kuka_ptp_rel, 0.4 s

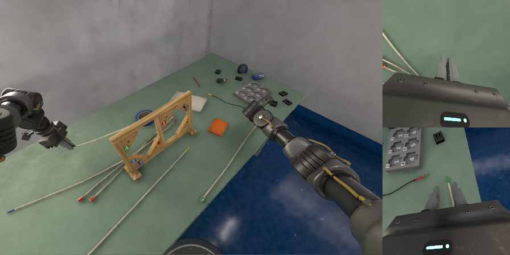R joints 47 19 -48 53 -1 -67 -102, 750 -370 76, 52 -48 -71, -68 -73 0, 32. L joints 74 39 -110 23 -67 33 -5, 562 568 71, 2 -18 -98, 100 9 0, 5. Torso joints 853. Base. Head 0 50. Camera 127 0 725, 64 0 -77, 0 -100 0

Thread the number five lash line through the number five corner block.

R: PTP_REL {A1 -0.17, A2 0.20, A3 0.06, A4 0.44, A5 -0.02, A6 -0.17, A7 0.03}
L: PTP_REL {A1 -2.80, A2 -2.48, A3 4.75, A4 0.64, A5 1.37, A6 -2.02, A7 2.42}
L: GRIP(0.0)
